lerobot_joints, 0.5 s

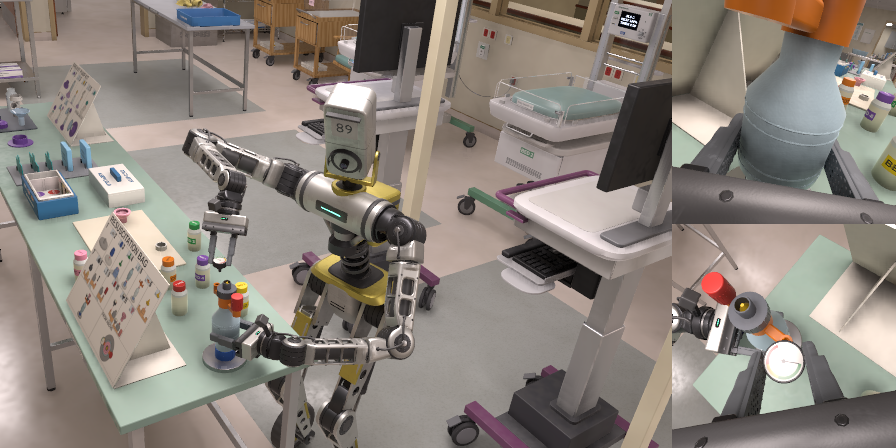R joints 117 42 -99 115 -90 62 42, 464 -71 260, 46 33 -82, 57 -82 0, 36. L joints 30 24 -37 86 -68 46 -74, 504 -6 94, 24 -97 -8, -97 -24 0, 70. Torso joints 415. Base. Camera 1434 1037 1159, -70 -54 -46, -65 76 10
{"right_j1.pos": 117.5, "right_j2.pos": 42.1, "right_j3.pos": -99.4, "right_j4.pos": 115.4, "right_j5.pos": -90.1, "right_j6.pos": 62.4, "right_j7.pos": 42.2, "right_grip.pos": 33, "left_j1.pos": 30.1, "left_j2.pos": 24.5, "left_j3.pos": -36.7, "left_j4.pos": 86.3, "left_j5.pos": -68.1, "left_j6.pos": 46.4, "left_j7.pos": -74.2, "left_grip.pos": 64, "t1.pos": 415.4, "forward.pos": 0.0, "left.pos": 0.0, "turn_left.pos": 0.0}

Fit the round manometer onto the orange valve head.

{"right_j1.pos": 113.1, "right_j2.pos": 38.0, "right_j3.pos": -101.2, "right_j4.pos": 111.4, "right_j5.pos": -94.9, "right_j6.pos": 59.1, "right_j7.pos": 43.1, "right_grip.pos": 24, "left_j1.pos": 30.2, "left_j2.pos": 24.5, "left_j3.pos": -36.7, "left_j4.pos": 86.3, "left_j5.pos": -68.2, "left_j6.pos": 46.4, "left_j7.pos": -74.2, "left_grip.pos": 55, "t1.pos": 415.5, "forward.pos": 0.0, "left.pos": 0.0, "turn_left.pos": 0.0}
